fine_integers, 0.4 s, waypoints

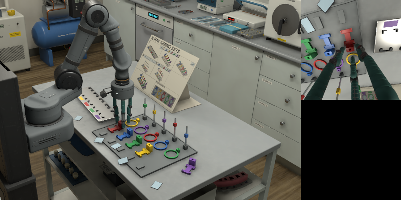R 423 -11 35, 1 0 -100, -49 87 -1, 44. Base. Camera -405 -1285 951, 54 70 -47, 80 -60 2
42297,-1086,3535,-7944,30318,-105,4426,0,0,0

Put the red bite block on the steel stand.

42274,-1063,3575,-7940,30307,-158,2844,-6,-3,3
